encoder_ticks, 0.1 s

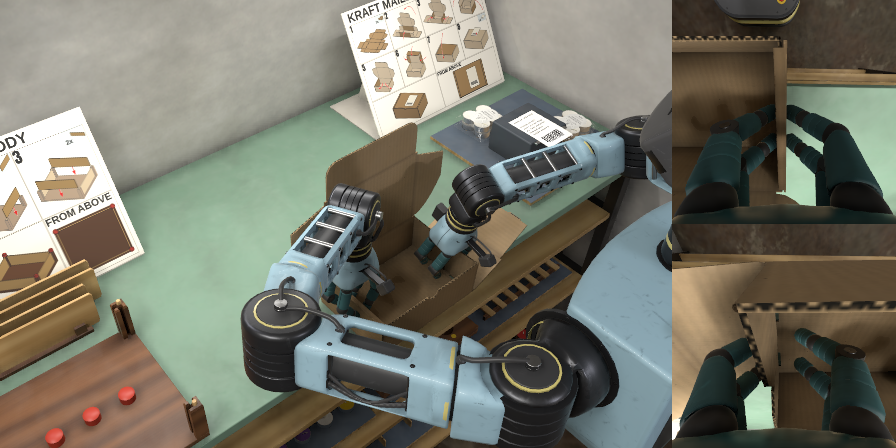R joints 68 33 -86 107 -125 82 163, 475 -79 827, 27 1 -96, -2 100 0, 22, tips 19 -19 131, 19 19 131, -19 19 131, -19 -19 131. L joints 88 39 -99 100 -93 80 152, 470 138 864, 0 0 -100, -1 100 0, 3, tips 19 7 130, 19 -12 131, -19 -12 131, -19 7 130. Torso joints 666. Base. Camera -136 660 1808, 57 -46 -69, -63 -78 0
2820,2427,1069,3260,621,2985,3908,22,19,-19,131,19,19,131,-19,19,131,-19,-19,131,3050,2491,917,3186,985,2957,3776,3,19,7,130,19,-12,131,-19,-12,131,-19,7,130,666,0,0,2048

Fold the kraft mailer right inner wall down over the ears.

2833,2422,1089,3237,684,3010,3877,38,19,-30,132,19,26,131,-19,26,131,-19,-26,131,3050,2491,917,3186,984,2957,3776,0,19,-22,112,19,30,98,-19,30,98,-19,-31,98,666,0,0,2048
